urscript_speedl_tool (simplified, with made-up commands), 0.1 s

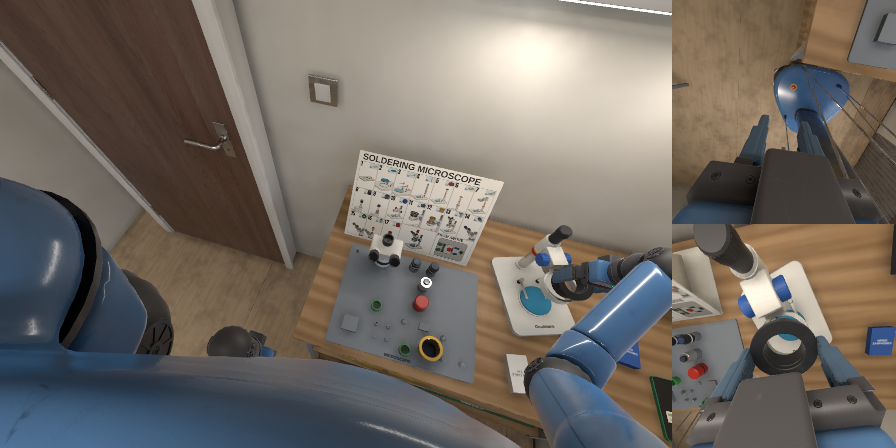R 609 735 272, -1 97 24, 97 7 -25, 88. L -181 794 101, 1 100 5, 95 0 -30, 42. Base. Camera 941, 0 86 52, 100 0 0

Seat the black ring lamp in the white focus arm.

right: speedl(in_tool([0.000, 0.000, 0.000, 0.00, 0.00, 0.00]), a=5)
right: rq_move(37)
left: speedl(in_tool([0.000, 0.000, 0.000, 0.00, 0.00, 0.00]), a=5)
left: rq_move(141)
set_base([0.000, 0.000, 0.00])
